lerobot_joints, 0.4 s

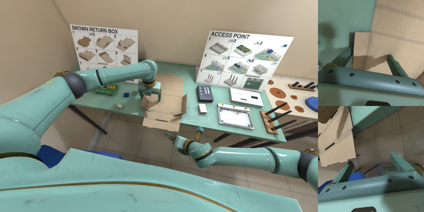R joints 50 38 -103 124 19 -71 -46, 320 -44 772, 45 42 -79, 1 -89 -47, 103. L joints 71 27 -81 85 100 -103 -91, 508 138 839, -1 1 -100, 0 -100 -1, 95. Torso joints 329. Base. Camera 138 14 1351, 53 10 -84, 19 -98 0
{"right_j1.pos": 49.7, "right_j2.pos": 37.9, "right_j3.pos": -103.1, "right_j4.pos": 123.9, "right_j5.pos": 19.1, "right_j6.pos": -70.7, "right_j7.pos": -46.1, "right_grip.pos": 94, "left_j1.pos": 71.5, "left_j2.pos": 27.3, "left_j3.pos": -81.1, "left_j4.pos": 84.6, "left_j5.pos": 99.7, "left_j6.pos": -102.9, "left_j7.pos": -91.4, "left_grip.pos": 87, "t1.pos": 328.6, "forward.pos": 0.0, "left.pos": 0.0, "turn_left.pos": 0.0}

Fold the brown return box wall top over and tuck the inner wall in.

{"right_j1.pos": 49.8, "right_j2.pos": 37.7, "right_j3.pos": -103.0, "right_j4.pos": 123.6, "right_j5.pos": 19.0, "right_j6.pos": -70.8, "right_j7.pos": -46.0, "right_grip.pos": 94, "left_j1.pos": 71.2, "left_j2.pos": 27.3, "left_j3.pos": -81.1, "left_j4.pos": 84.3, "left_j5.pos": 99.2, "left_j6.pos": -102.4, "left_j7.pos": -91.8, "left_grip.pos": 87, "t1.pos": 328.6, "forward.pos": -0.1, "left.pos": 0.0, "turn_left.pos": 0.0}
